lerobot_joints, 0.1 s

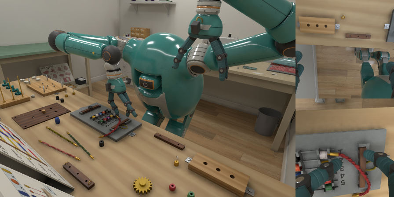R joints 122 46 -78 122 95 -78 13, 370 19 54, 1 14 -99, 1 99 14, 66, tips 0 -13 145, 12 38 150, -12 104 128. L joints 162 103 -89 118 -52 115 -35, 340 322 294, 0 0 -100, 0 -100 0, 126, tips 0 75 145, 12 -74 147, -12 -74 147. Torso joints 354. Base. Camera 851 517 434, -73 -54 -42, -60 80 4
{"right_j1.pos": 122.3, "right_j2.pos": 46.1, "right_j3.pos": -77.7, "right_j4.pos": 122.0, "right_j5.pos": 95.5, "right_j6.pos": -77.6, "right_j7.pos": 13.3, "right_grip.pos": 53, "right_thumb_x.pos": 0.0, "right_thumb_y.pos": -12.7, "right_thumb_z.pos": 145.2, "right_index_x.pos": 11.5, "right_index_y.pos": 37.6, "right_index_z.pos": 150.4, "right_middle_x.pos": -11.5, "right_middle_y.pos": 103.8, "right_middle_z.pos": 128.1, "left_j1.pos": 162.4, "left_j2.pos": 103.4, "left_j3.pos": -89.4, "left_j4.pos": 117.7, "left_j5.pos": -51.6, "left_j6.pos": 115.1, "left_j7.pos": -35.1, "left_grip.pos": 100, "left_thumb_x.pos": 0.0, "left_thumb_y.pos": 75.1, "left_thumb_z.pos": 145.4, "left_index_x.pos": 11.5, "left_index_y.pos": -74.0, "left_index_z.pos": 146.6, "left_middle_x.pos": -11.5, "left_middle_y.pos": -74.0, "left_middle_z.pos": 146.6, "t1.pos": 354.4, "forward.pos": 0.0, "left.pos": 0.0, "turn_left.pos": 0.0}

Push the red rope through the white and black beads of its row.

{"right_j1.pos": 122.2, "right_j2.pos": 46.1, "right_j3.pos": -77.7, "right_j4.pos": 122.0, "right_j5.pos": 95.4, "right_j6.pos": -77.6, "right_j7.pos": 13.3, "right_grip.pos": 61, "right_thumb_x.pos": 0.0, "right_thumb_y.pos": -12.7, "right_thumb_z.pos": 145.1, "right_index_x.pos": 11.5, "right_index_y.pos": 61.8, "right_index_z.pos": 148.4, "right_middle_x.pos": -11.5, "right_middle_y.pos": 103.2, "right_middle_z.pos": 127.8, "left_j1.pos": 162.4, "left_j2.pos": 103.4, "left_j3.pos": -89.4, "left_j4.pos": 117.7, "left_j5.pos": -51.6, "left_j6.pos": 115.1, "left_j7.pos": -35.1, "left_grip.pos": 100, "left_thumb_x.pos": 0.0, "left_thumb_y.pos": 75.1, "left_thumb_z.pos": 145.4, "left_index_x.pos": 11.5, "left_index_y.pos": -74.0, "left_index_z.pos": 146.6, "left_middle_x.pos": -11.5, "left_middle_y.pos": -74.0, "left_middle_z.pos": 146.5, "t1.pos": 354.4, "forward.pos": 0.1, "left.pos": 0.0, "turn_left.pos": 0.0}
